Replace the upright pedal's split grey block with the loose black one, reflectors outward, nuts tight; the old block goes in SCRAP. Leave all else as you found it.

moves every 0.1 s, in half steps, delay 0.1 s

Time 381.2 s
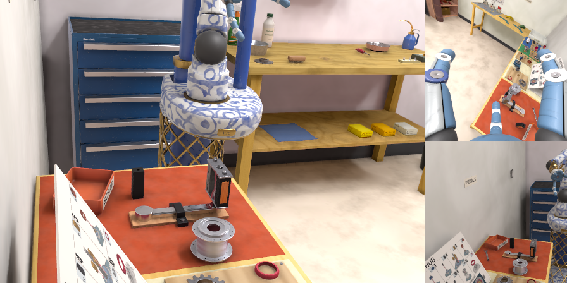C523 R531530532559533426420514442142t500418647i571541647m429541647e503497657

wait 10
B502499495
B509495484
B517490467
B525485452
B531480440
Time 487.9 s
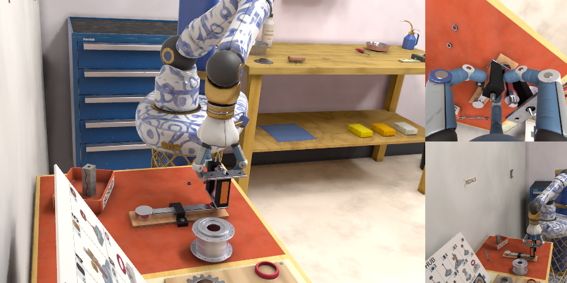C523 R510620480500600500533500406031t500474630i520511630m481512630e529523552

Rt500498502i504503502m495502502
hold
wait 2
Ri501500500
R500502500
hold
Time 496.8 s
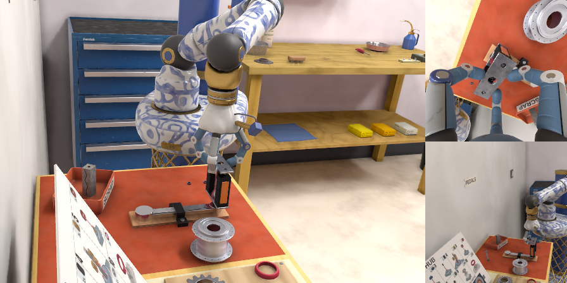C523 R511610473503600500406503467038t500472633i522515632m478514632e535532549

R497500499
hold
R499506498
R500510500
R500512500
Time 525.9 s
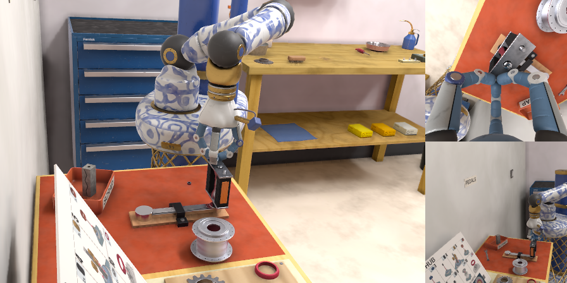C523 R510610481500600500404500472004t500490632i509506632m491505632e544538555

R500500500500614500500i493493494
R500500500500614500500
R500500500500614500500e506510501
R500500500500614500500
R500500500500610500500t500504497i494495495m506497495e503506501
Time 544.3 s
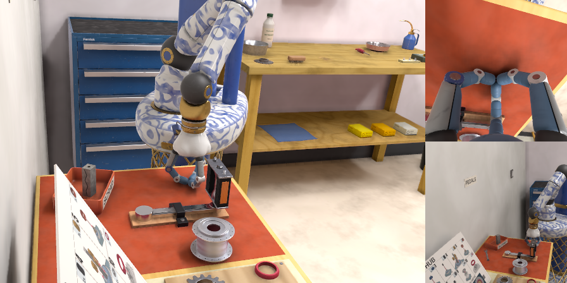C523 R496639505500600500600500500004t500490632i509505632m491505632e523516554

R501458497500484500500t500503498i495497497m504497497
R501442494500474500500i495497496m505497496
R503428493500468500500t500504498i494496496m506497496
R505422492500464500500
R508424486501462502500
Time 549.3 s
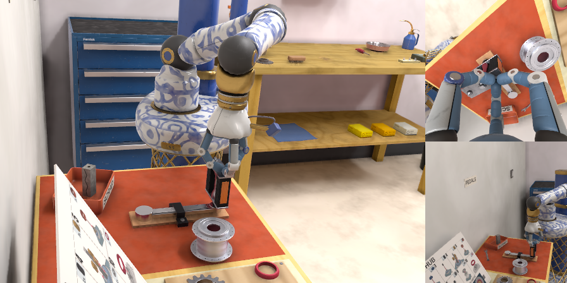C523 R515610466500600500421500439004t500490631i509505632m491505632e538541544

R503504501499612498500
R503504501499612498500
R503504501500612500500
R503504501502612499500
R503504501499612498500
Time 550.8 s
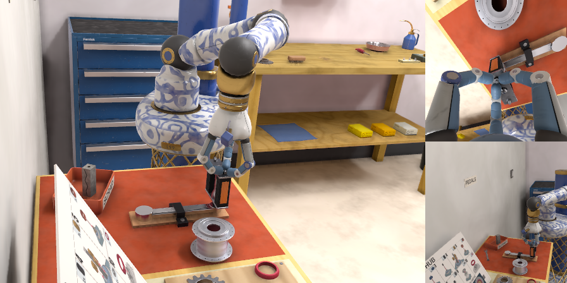C523 R515611466500600500414500551011t500486631i512507631m488507631e539544544

R500500500500386500500i501501501m499500501
R500498500501386502500t500499501m499501501
R498498501501386502500t500499501i501500501
R498500501500384500500t500499501
R500500500500386500500
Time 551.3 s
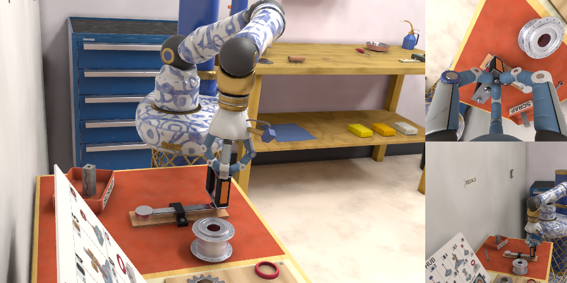C523 R515611466500600500412500452014t500485632i513508632m487508632e536538545

R500498500501384502500
R500498500501386502500m499500500
R500500500500386500500
R500500500500386500500
R498500501501386502500
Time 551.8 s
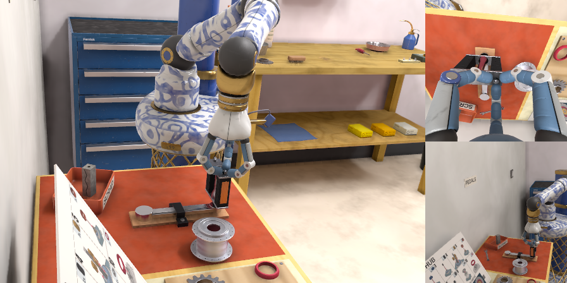C523 R515611466500600500497500400015t500485632i513508633m487508632e531532545

R500498500501386502500
R500498500501386502500
R499498498501386502500
R500500500500384500500
R500500500500386500500e488490500
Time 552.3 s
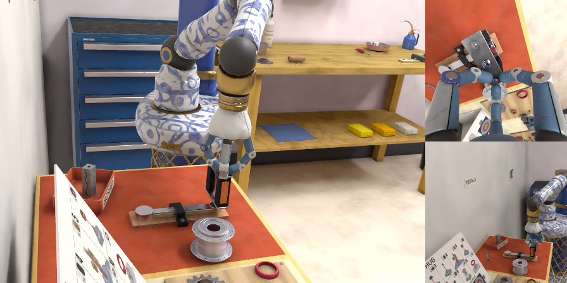C523 R515610466500600500585500448015t500485632i513508633m486508632e526527544

R500500500501386502500t500503500i498499500m502499500e503502501
R501500502501384502500t500505500i496498500m504498500e503502501
R501500502500388500500e501500502
R498498501500406500500t500499500i495497500m504498500
R501500502500430500500i498499500m504498500
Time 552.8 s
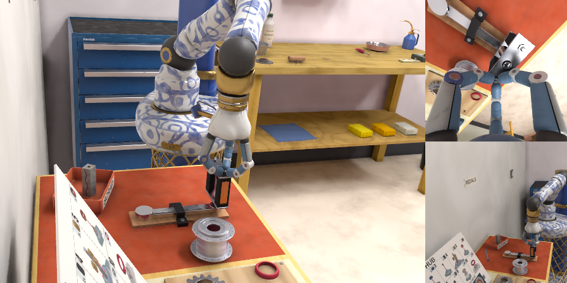C523 R515611467500600500589500545008t500488633i510506633m489506632e524525544

R500500500500462500500i500500499m504497500
Ri501500499m504497500
Rt500502499i497498498m502499498
Rt500504498i494496496m504498496
Rt500506497i491495495m506496494
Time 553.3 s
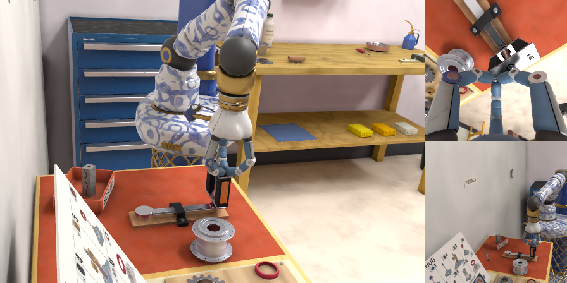C523 R516610467500600500576500565006t500487632i510506633m492505633e523524544

R500500500500508500500t500506497i491495494m507496494
R500500500500546500500t500505497i491495494m508495494
R500500500500588500500
R499500498500610500500
R499500498500614500500
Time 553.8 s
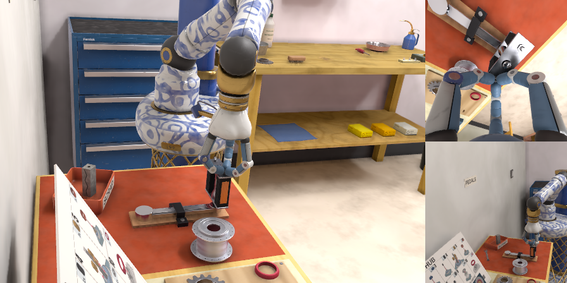C523 R516610467500600500596500528004t500488632i508505632m492504632e525526545

R500500500499614498500m509496493
R498502501499616498500
R498502501500616500500
R499502503500614500500
R499500503499614498500
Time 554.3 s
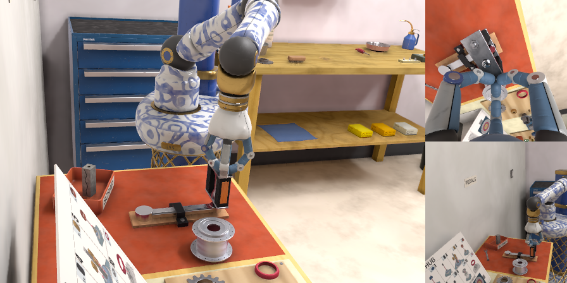C523 R515610466500600500572500431004t500489631i508506632m492505632e532532545

R499500503499614498500
R500500504502614499500
R502500503502616499500
R501500502499616498500i491493493
R501500502499614498500
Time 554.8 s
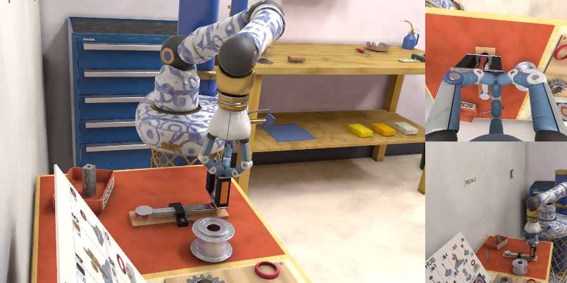C523 R515610466500600501477500403004t500489631i508506632m492505632e536539544

R501500502500614500500
R503500501500612500500
R504500502499616498500
R504500502499616498500
R503500501500614500500
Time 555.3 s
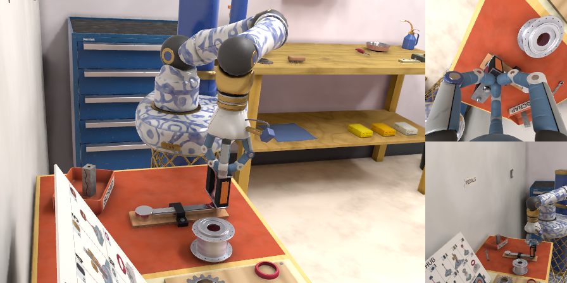C523 R515610466500600500404500471004t500489631i508506633m492505632e539544544

R503500501500614500500
R503500501499614498500e504508500
R503500501499614498500e501500502
R503500501500614500500
R503500498500610500500t500503498i493495494m508497494e502506499
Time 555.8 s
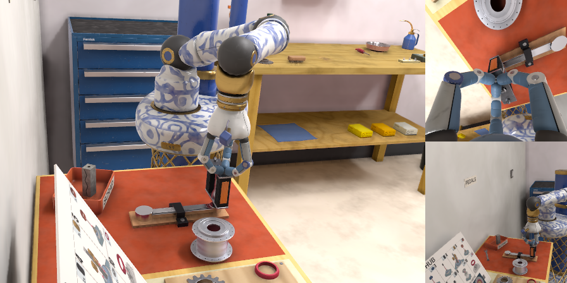C523 R515610466500600500427500568004t500489631i508506633m492505632e541547544

R503500498500592500500t500501499i497498498m503499498
R502500499499562498500t500499500i501500500m499500500
R502500499500494500500t500498500i501501500
R502500499500426500500t500497500i502501500m498501500
R502500499500392500500t500497500i502501500m497502500
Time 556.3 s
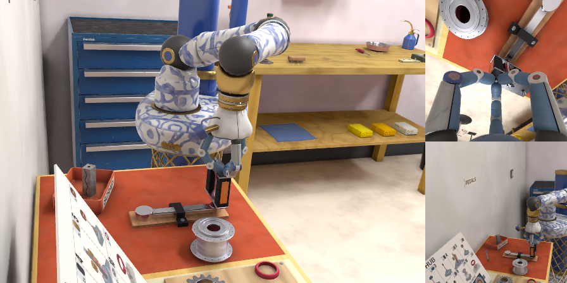C523 R515610466500600500460500592007t500488631i509507633m491505632e541548544

R500500500500386500500t500497500i503501500m496502500
R498500501501386502500t500499500
R500500500501384502500
R500500500500386500500i502500499
R500498500500386500500t500499501i502500500
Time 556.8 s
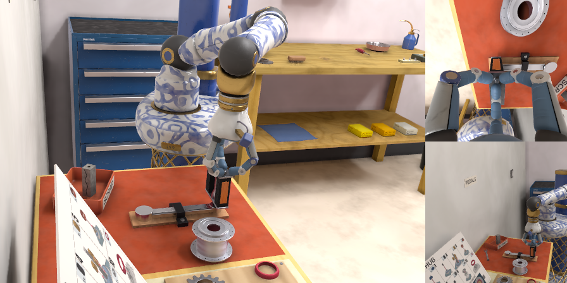C523 R515610466500600500401500513013t500485631i512508633m487507632e538543544

R498498501500384500500
R500500500500384500500i501500500
R500500500500384500500m499500500
R500500500501386502500
R498498501501388502500
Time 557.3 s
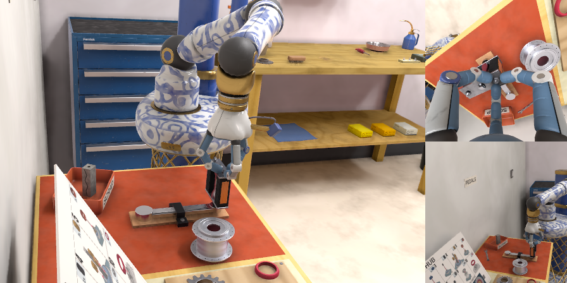C523 R515610466500600500440500420015t500485632i514508633m487507632e535536545

R497498499500386500500
R500500500500384500500
R500500500500384500500
R500500500501384502500
R499498498500386500500
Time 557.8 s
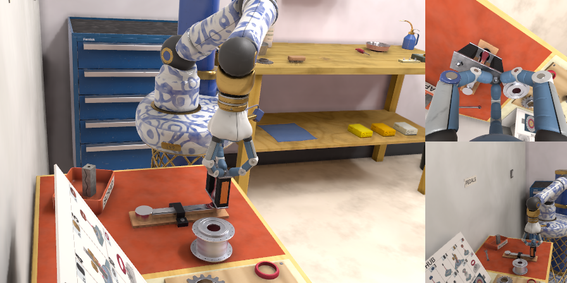C523 R515611466500600500539500408015t500485632i514508633m486507632e530530545

R499498498500388500500
R499498498498386501500
R500498500499386503500e489488502
R501500502501386502500t500502500i498498500m502499500e496496500
R501500502501386502500t500505500i496497500m504498500e500498500
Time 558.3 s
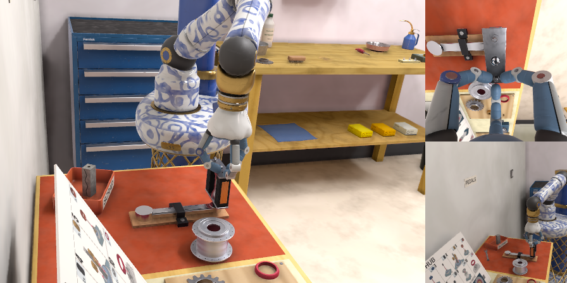C523 R515610466500600500599500487015t500485632i514508633m486507632e525526544

R498500501500390500500m504498500e501500502
R500500500500406500500t500504500i496498500m504498500
R500500500501430502500t500504500i499500500m504498500e497498499
R500498500500464500500t500499500m504498500
R500500500500500500500t500500499i498498499m502499499
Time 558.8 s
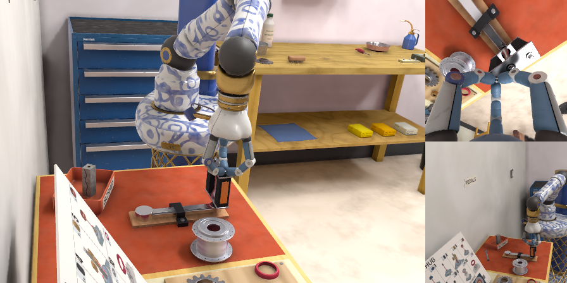C523 R515610466500600500578500563006t500490633i510506633m491505633e524525544

R500502500500550500500t500502498i495496496m504498496
R500502500500592500500m504498496
R500500500499610498500
R500500500499614498500t500503498i495498497
R500500500500614500500
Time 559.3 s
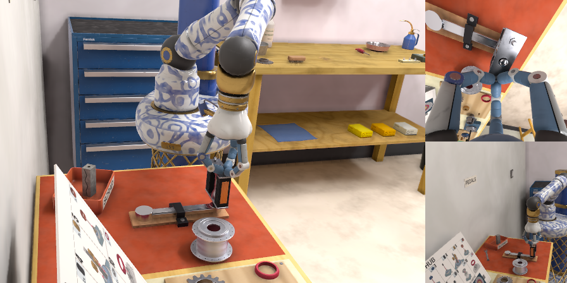C523 R515610466500600500600500505005t500489632i510505632m492505632e528528545

R500502500500614500500t500504497m504498497
R501502502499614498500i494497496m505498497
R501500502499614498500t500505497i494496496m506497496
R501500502502616499500i493496495m507497496
R501502502502614499500t500506497i493495495m508497495e511518498
